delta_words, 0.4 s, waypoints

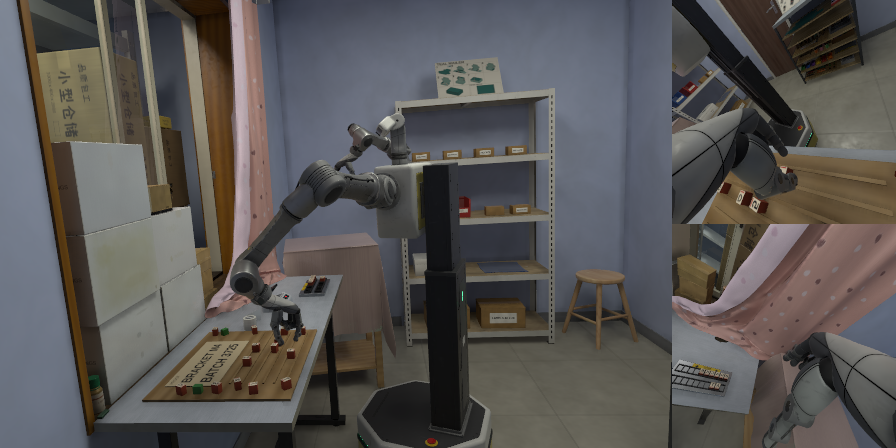R 33 114 2152, 0 100 0, -91 0 42, 104, tips 9 -10 133, 25 112 135, 7 113 135, -11 113 131. L -175 512 1244, 0 100 1, -86 0 -52, 16, tips 15 -28 134, 17 -73 135, 6 -47 80, -11 -43 71. Base. Camera 598, -1 14 99, 100 7 0

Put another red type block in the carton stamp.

R right 0t500500500 L left 3 down 22 near 137 tipnear 1 ccw 6 close 1t500500500i500500500m500500500r500500500 B500500500
